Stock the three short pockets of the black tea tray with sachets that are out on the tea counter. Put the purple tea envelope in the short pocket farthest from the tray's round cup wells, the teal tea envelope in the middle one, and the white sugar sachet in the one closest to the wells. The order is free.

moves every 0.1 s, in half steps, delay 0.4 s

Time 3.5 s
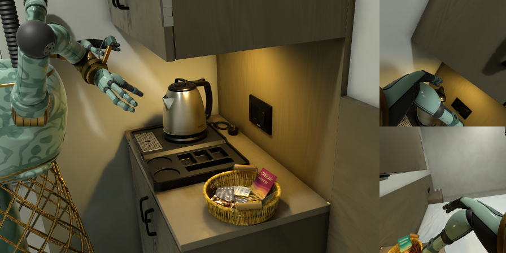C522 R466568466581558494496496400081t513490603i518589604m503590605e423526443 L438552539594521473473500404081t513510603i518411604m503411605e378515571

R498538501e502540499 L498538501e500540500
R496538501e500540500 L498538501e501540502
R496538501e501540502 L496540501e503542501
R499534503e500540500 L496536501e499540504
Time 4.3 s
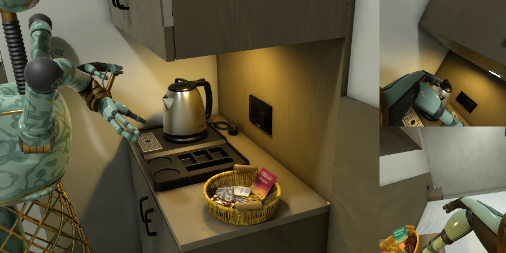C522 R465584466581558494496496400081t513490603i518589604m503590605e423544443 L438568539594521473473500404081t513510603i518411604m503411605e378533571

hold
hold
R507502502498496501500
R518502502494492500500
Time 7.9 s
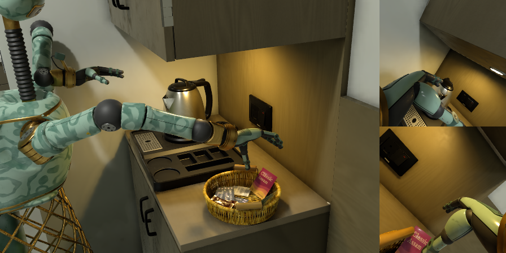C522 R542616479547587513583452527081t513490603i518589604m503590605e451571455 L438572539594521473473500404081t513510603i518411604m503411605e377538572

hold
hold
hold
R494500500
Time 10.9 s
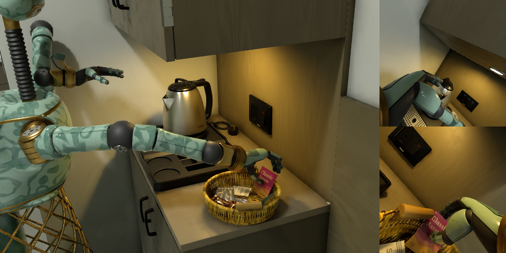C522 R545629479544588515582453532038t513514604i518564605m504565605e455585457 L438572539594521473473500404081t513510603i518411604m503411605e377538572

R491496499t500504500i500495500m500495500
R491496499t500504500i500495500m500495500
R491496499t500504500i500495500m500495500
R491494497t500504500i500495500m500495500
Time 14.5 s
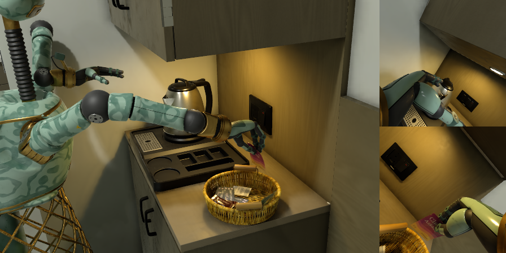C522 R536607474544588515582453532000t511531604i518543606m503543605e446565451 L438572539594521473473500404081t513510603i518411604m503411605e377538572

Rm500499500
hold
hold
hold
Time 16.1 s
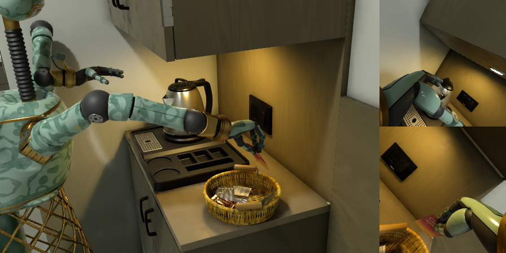C522 R536607474544588515582453532000t512531604i518543606m503543606e446565451 L438572539594521473473500404081t513510603i518411604m503411605e377538572

hold
Re506514492
hold
Re505514490
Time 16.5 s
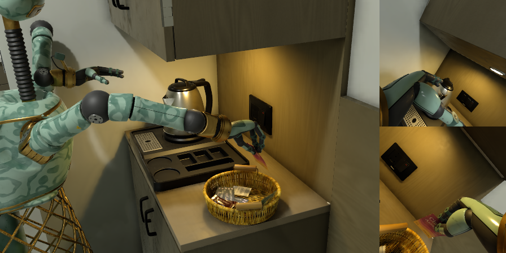C522 R536607474544588515582453532000t511531605i518543606m503543606e446565450 L438572539594521473473500404081t513510603i518411604m503411605e377538572

hold
R496500501e505518490
Re504520488
Re504520488
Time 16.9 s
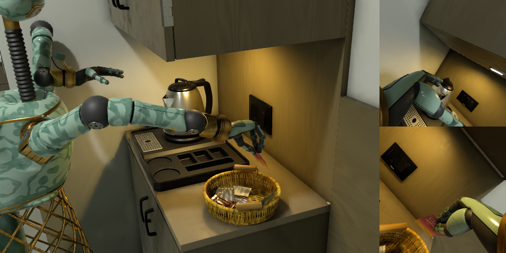C522 R536607474544588515582453532000t511531605i518543606m503543606e446567448 L438572539594521473473500404081t513510603i518411604m503411605e377539572

Re504520488
Re506524487
Re504528486
R492498509498500501500
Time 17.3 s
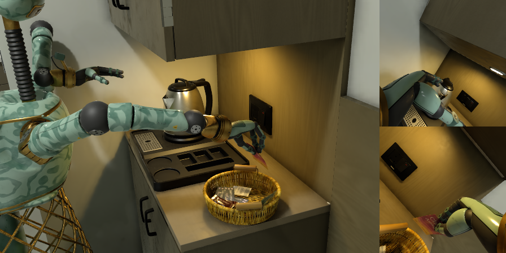C522 R536607474544588515582453532000t511531605i518542605m503543606e446570445 L438572539594521473473500404081t513510603i518411604m503411605e377538572

R488500521499500503500
R481500544497500505500
R473500564496502506500e501458542
R466502581494504508500e500448563
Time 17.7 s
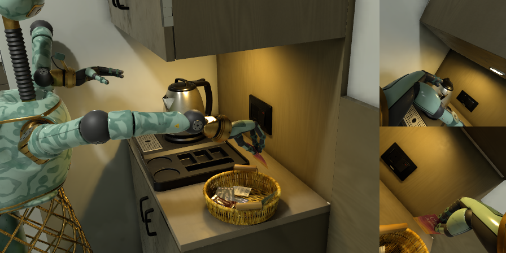C522 R536607474544588516582453532000t511531605i518542605m503543606e446574442 L438572539594521473473500404081t513510603i518411604m503411605e377538572

R461504591495504510500
R460508594496506512500
R460514594496506512500
R461518596495504510500
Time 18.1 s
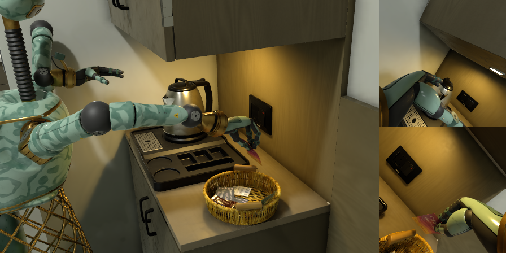C522 R533607482541590513584457533000t511531605i518542605m503543606e446568447 L438572539594521473473500404081t513510603i518411604m503411605e377538572

R462520593497502509500e502500567
R464524586496502508500e503510558
R466526581497502505500
R468524574499502504500
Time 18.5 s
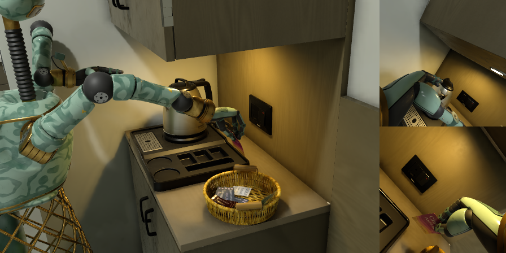C522 R525609503534594508589465531000t511531605i518542605m503543606e444557467 L438572540594521473473500404081t513510603i518411604m503411605e377538572

R471522563
R477520550
R482516535
R488508521
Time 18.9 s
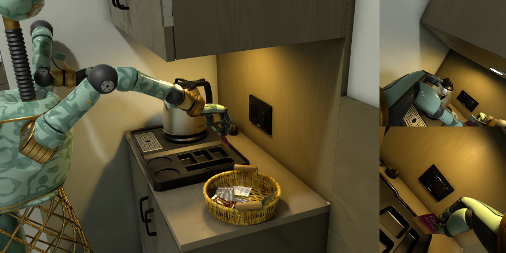C522 R519613520529596504591471530000t511531605i518542605m503543606e443558482 L438572539594521473473500404081t513510603i518411604m503411605e377538572

R492504509
R496502501
hold
R497500499
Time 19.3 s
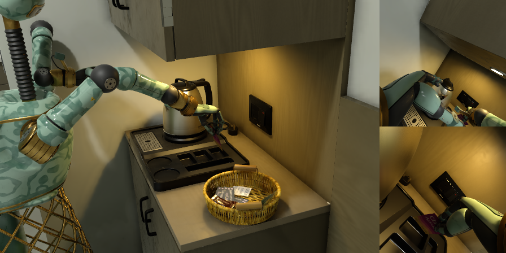C522 R513618534528596503592473530000t511531605i518542606m503543606e442560491 L438572540594521473473500404081t513510603i518411604m503411605e377538572

hold
hold
hold
R497500497
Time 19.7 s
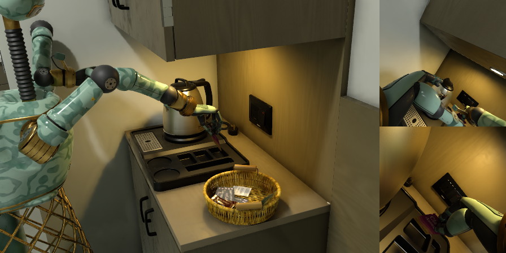C522 R513619535527596504591473530000t511531605i518542606m503543606e442560492 L438572540594521473473500404081t513510603i518411604m503411605e377538572

R499500496
R499500496
hold
hold
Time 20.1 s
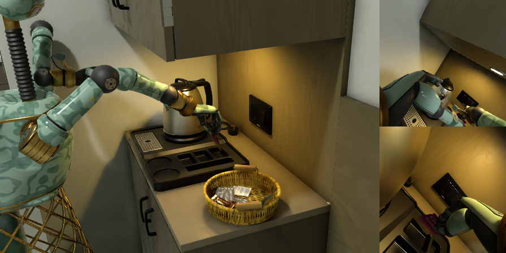C522 R513619535527596504591473530000t511531605i518542606m503543606e442560492 L438572540594521473473500404081t513510603i518411604m503411605e377538572

hold
R495504491
R492508484
R489512479
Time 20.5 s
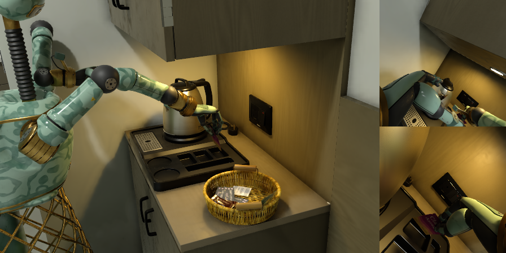C522 R513619535527596504591473530000t511531605i518542606m503543606e442560492 L438572540594521473473500404081t513510603i518411604m503411605e377538572

R484516478e494494502
R483522482e499498503
R486522490
R495520497
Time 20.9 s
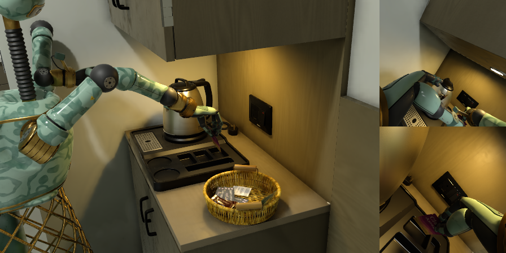C522 R513620533527596504591473530000t511531605i518542606m503543606e441560492 L438572540594521473473500404081t513510603i518411604m503411605e377538572

R504514501499500503500
R516508505497500505500
R524502509498500507500
R524502509497500509500
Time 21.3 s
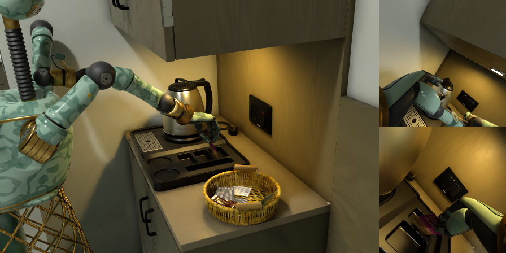C522 R510623530528596504591473530000t511531605i518542606m503543606e440558493 L438572540594521473473500404081t513510603i518411604m503411605e377538572

R526506508497500509500
R526510508497498509500
R523512507495498510500
R516512503496500508500
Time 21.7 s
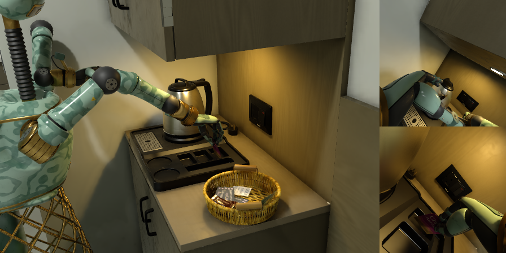C522 R513626532524597503592476530000t511531605i518542606m503543606e443563492 L438572540594521473473500404081t513510603i518411604m503411605e377538572

R507510502497500505500
R501504502
hold
hold
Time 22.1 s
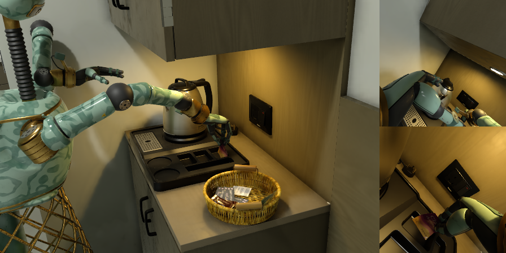C522 R519628534516599500594485531000t512531605i518542606m503543606e451574490 L438572540594521473473500404081t513510603i518411604m503411605e377538572

hold
hold
Rt501499500i500501500m500502500
R495496497t501488501i501514502m500515502
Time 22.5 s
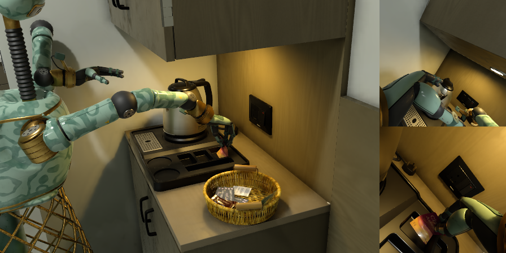C522 R521630534513599499594488531000t512531605i518543606m503543606e452578491 L438572540594521473473500404081t513510603i518411604m503411605e377538572

R495490497t501476500i500528501m500526501
R497486497t500473500i500528500m500527500
R495480497i499522498
R495474497t500490499m500512498
R495466497m500506499
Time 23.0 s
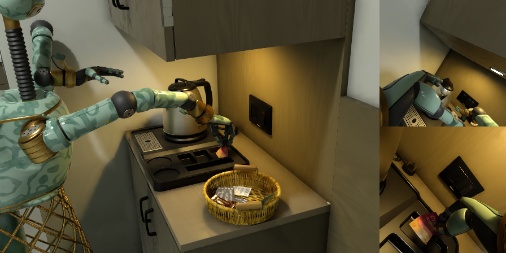C522 R521629534513599499594488531003t512529605i518545606m503546606e451578491 L438572540594521473473500404081t513510603i518411604m503411605e377538572

R496456495500502500500
R498454482501506497500
R501458466503512495500
R505470447502520493500
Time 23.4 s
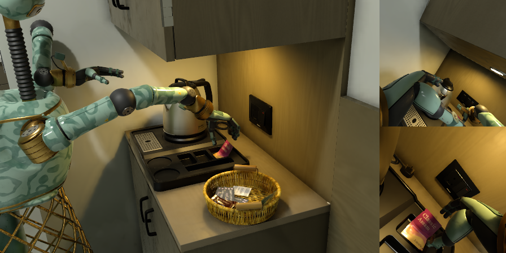C522 R521625534513599499594488531057t512504605i518574606m503573606e451576491 L438572540594521473473500404081t513510603i518411604m503411605e377538572

R509480432503526491500
R513488420504528486500
R515494413504532486500e491476473
R515498408502534487500e494484477
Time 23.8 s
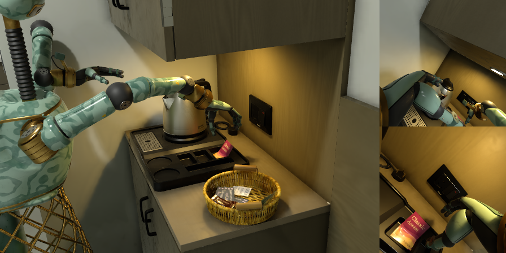C522 R522615530515599499595486526060t513503605i517576605m503576605e450570489 L438572540594521473473500404081t513510603i518411604m503411605e377538572

R515498406502532487500
R516498404502532487500
R517500401502532487500
R517500401504532486500
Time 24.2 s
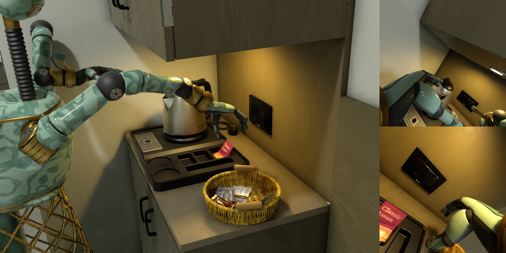C522 R525612513523597498597477505060t513503605i517576605m503576605e447562482 L438572540594521473473500404081t513510603i518411604m503411605e377538572

R518500403504532488500
R518500403502530489500
R518502403502530487500e516520480
R515506408502530487500
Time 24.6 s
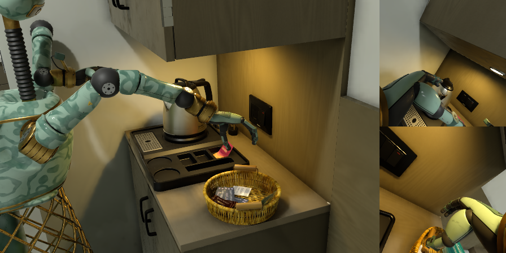C522 R529612494531595493593469483060t513503605i517576605m503576605e445559478 L438572539594521473473500404081t513510603i518411604m503411605e377538572

R514512417501526489500
R510516431501522491500
R507518447501518491500
R505514465500510494500
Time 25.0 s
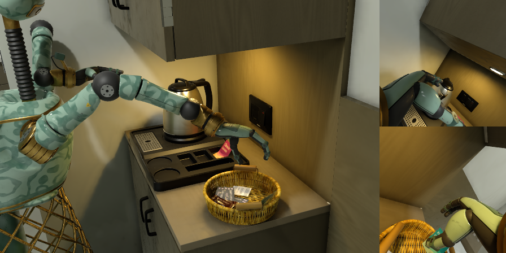C522 R535612469538592488582460459060t513503605i517576605m503576605e447561474 L438572539594521473473500404081t513510603i518411604m503411605e377538572

R500508481499506498500
R497502492
R496500499
hold
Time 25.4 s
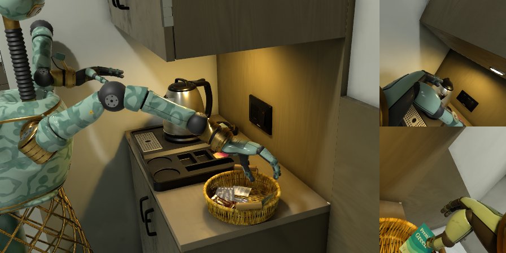C522 R538616453542589482571456445060t513503605i517576605m503576605e451566471 L438572539594521473473500404081t513510603i518411604m503411605e377538572

hold
hold
hold
hold
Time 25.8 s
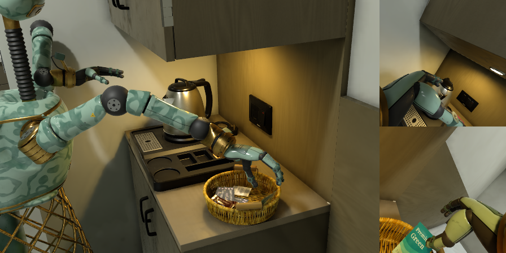C522 R539617450542589481569455443060t513503605i517576605m503576605e452568471 L438572539594521473473500404081t513510603i518411604m503411605e377538572

R495498504
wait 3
R496504501t500505500i500495500m500495500
R496510501499502498500
R495518504t500505500i500495500m500495500
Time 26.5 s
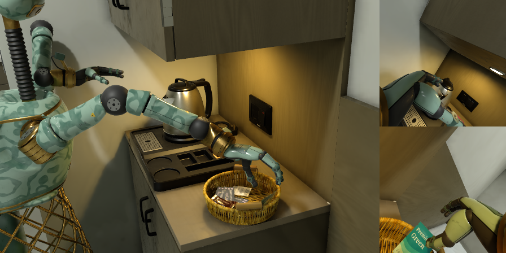C522 R539617450542589481569455443060t513503605i517576605m503576605e452568471 L438572539594521473473500404081t513510603i518411604m503411605e377538572

R495526504500502500500t500505500i500495500m500495500
R495530504500504500500t500504500i500495500m500495500
R495534504499504498500t500504500i500495500m500495500
R495530504499504498500t500504500i500495500m500495500
R495524504500504500500t500504500i500495500m500495500
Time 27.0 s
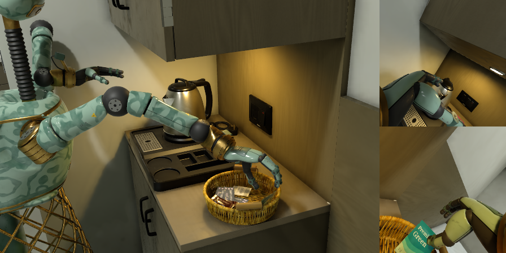C522 R539619451543588480568454442052t513507605i517571605m503571605e452569472 L438572539594521473473500404081t513510603i518411604m503411605e377538572

R495514504t500504500i500495500m500495500
R495508504t500504500i500495500m500495500
Rt500504500i500495500m500495500
R494496502t500504500i500495500m500495500
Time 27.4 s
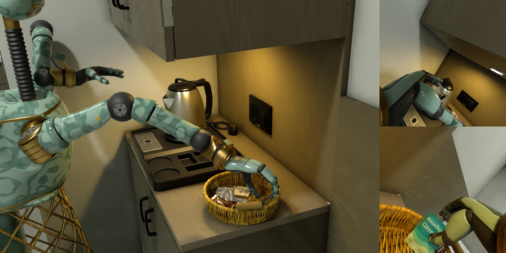C522 R539626451542588479566454441041t513512605i517565605m503566605e454574474 L438572539594521473473500404081t513510603i518411604m503411605e377538572

R494494502t500504500i500495500m500495500
R492494503t500505500i501495500m500495500
R491496505t500505500i501495500m500495500
R491496505t500505500i500495500m500495500
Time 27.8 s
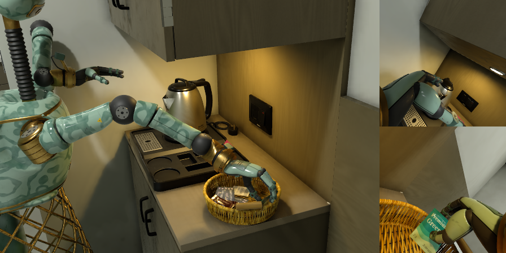C522 R539629452542588478566454440031t513516605i517559605m503560605e455576475 L438572539594521473473500404081t513510603i518411604m503411605e377538572

R493494504t500505500i500495500m500495500
R492494507t500505500i500494500m500495500
R492496507t500505500i500496500m500496500
R493494504t500505500
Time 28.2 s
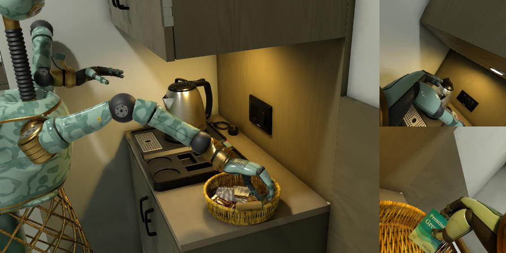C522 R538628452542588479566454440020t513521605i518554605m503554605e454575475 L438572539594521473473500404081t513510603i518411604m503411605e377538572

R493496504t500505500
R494496502t500503499i500497499m500498499
R494494502t500507498i500493498m500496499e502502493
R493494504t501510496i499491497m500495498e500500494
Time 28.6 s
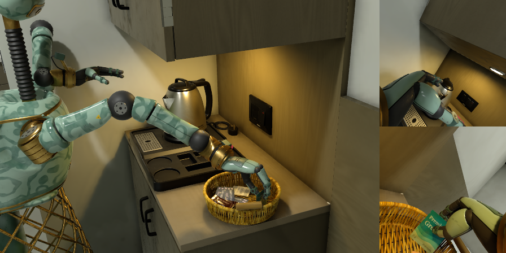C522 R537627453542588479566454440009t513526605i518548606m503548606e454573476 L438572539594521473473500404081t513510603i518411604m503411605e377538572

R490488508
R489480510
R484470514
R482462517t501506498
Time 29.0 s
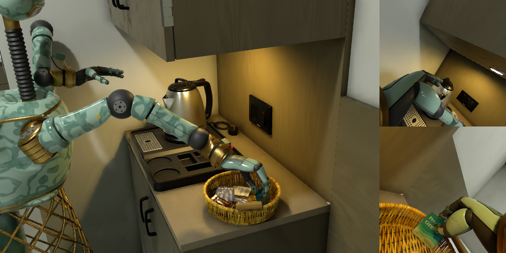C522 R537626454542588479565454440001t513531604i518544605m503546605e453572476 L438572539594521473473500404081t513510603i518411604m503411605e377538572

R484452516
R486444513
R488448508
R493456504
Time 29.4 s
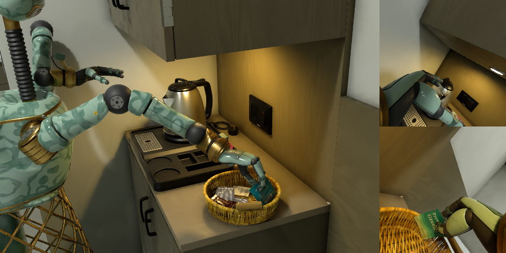C522 R536623456542588478565454440000t513534603i517546606m503543604e451568477 L438572539594521473473500404081t513510603i518411604m503411605e377538572

R496470501
R496486501
R496494501
hold
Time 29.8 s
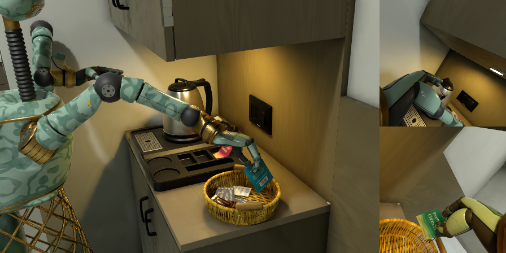C522 R533611459542588479566454440000t514534603i517546606m503542604e447561477 L438572539594521473473500404081t513510603i518411604m503411605e377538572

hold
Rt499505498
Ri500494498
Rt499505498
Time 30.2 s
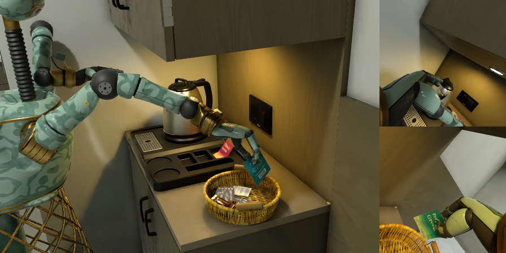C522 R532607459542588479566454440000t514534603i517545605m503542604e446560476 L438572539594521473473500404081t513510603i518411604m503411605e377538572

hold
hold
hold
hold
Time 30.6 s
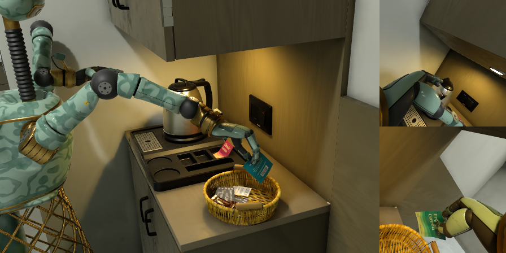C522 R532607459542588479566454440000t515534603i517544605m503542604e446559476 L438572539594521473473500404081t513510603i518411604m503411605e377538572

hold
Rt498505499
hold
hold
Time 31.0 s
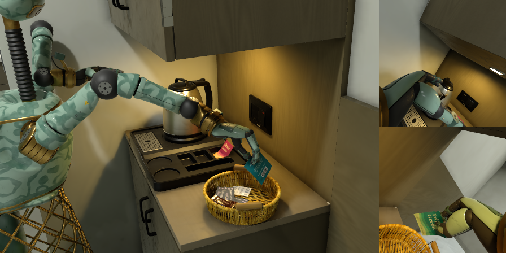C522 R532607459542588479566454440000t515534603i518544605m503542603e446560476 L438572539594521473473500404081t513510603i518411604m503411605e377538572

Ri500495498
Rt498503499i500496499m500501501
Rt498501500i500497499
Rt498500500
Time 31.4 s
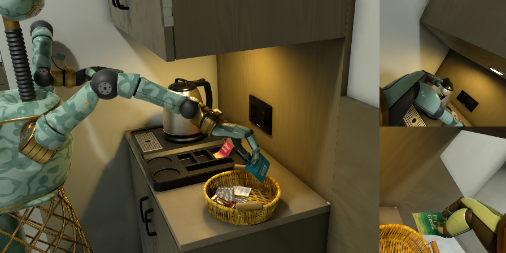C522 R532607459542588479566454440000t515533604i518544605m503542603e446560476 L438572539594521473473500404081t513510603i518411604m503411605e377538572

hold
Rt499500500i500499500
hold
Rt499500500
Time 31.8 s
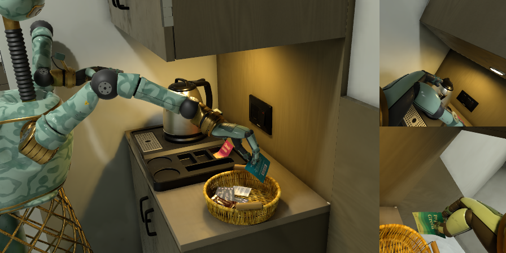C522 R532607459542588479566454440000t515533604i518543605m503543604e446560476 L438572539594521473473500404081t513510603i518411604m503411605e377538572

hold
hold
hold
hold
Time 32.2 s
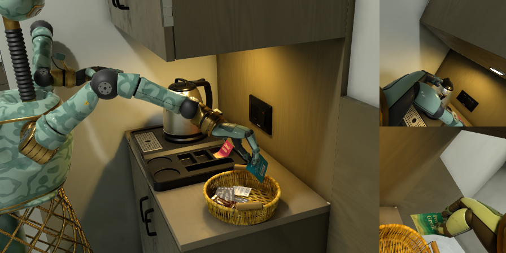C522 R532607459542588479566454440000t513532604i518543605m503543604e446560476 L438572539594521473473500404081t513510603i518411604m503411605e377538572

hold
hold
hold
hold
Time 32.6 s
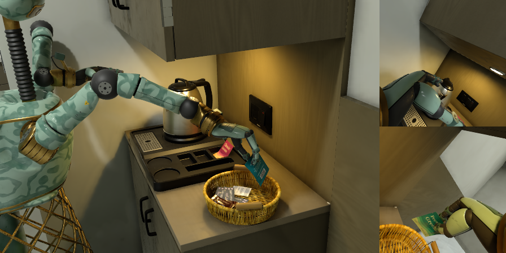C522 R532607459542588479566454440000t513531604i518543605m503543604e446560476 L438572539594521473473500404081t513510603i518411604m503411605e377538572

hold
hold
hold
hold
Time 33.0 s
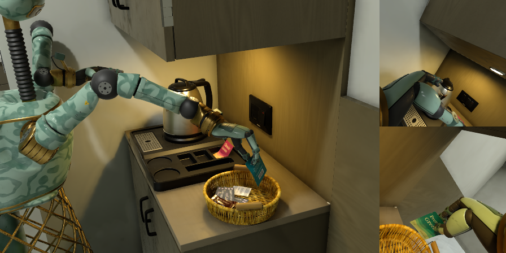C522 R532607459542588479566454440000t512531604i518543606m503543604e446560476 L438572539594521473473500404081t513510603i518411604m503411605e377538572

hold
hold
hold
hold
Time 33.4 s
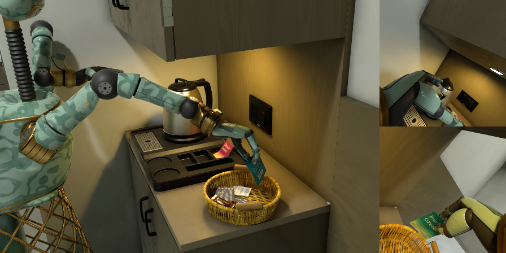C522 R532607459542588479566454440000t512531604i518543606m503543604e446560476 L438572539594521473473500404081t513510603i518411604m503411605e377538572

hold
hold
hold
hold
